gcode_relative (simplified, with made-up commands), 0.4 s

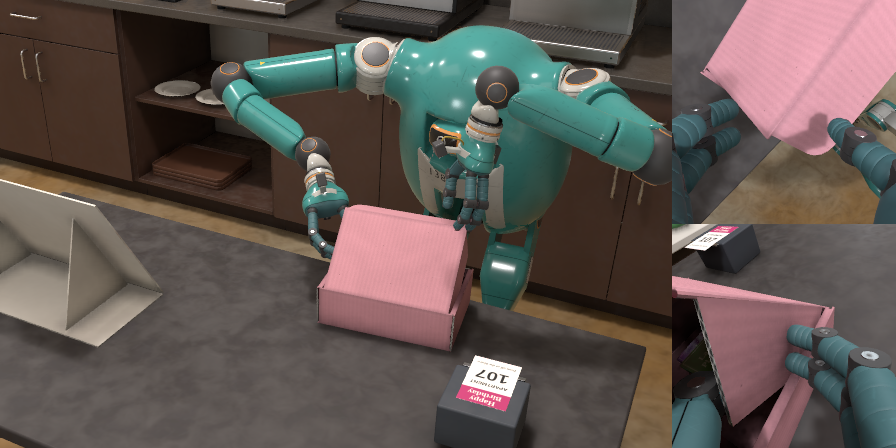R 534 -98 110, 67 59 -45, 60 -79 -14, 2, tips 0 -10 146, 12 10 147, -12 8 147. L 477 109 216, 13 -17 -98, -76 -65 1, 65, tips 0 42 145, 12 -41 146, -12 -41 146. Base. Camera 1757 504 910, -79 -39 -48, -45 89 1

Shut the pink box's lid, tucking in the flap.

T1 G91 G1 X0.0 Y0.0 Z0.0 A0.0 B0.0 C0.0 S5.8
T1 M100 (thumb) 0.0 -17.1 6.3
T1 M100 (index) 0.0 15.5 5.1
T1 M100 (middle) 0.0 12.0 4.2
T2 G91 G1 X0.9 Y-33.2 Z-21.0 A1.7 B5.0 C-2.8 S65.6
